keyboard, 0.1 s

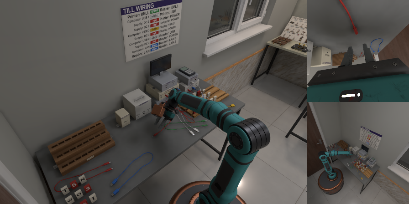R 34 920 862, -52 75 -41, 64 2 -77, 31. Camera 1807, 0 64 77, 100 0 0

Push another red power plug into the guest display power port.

-
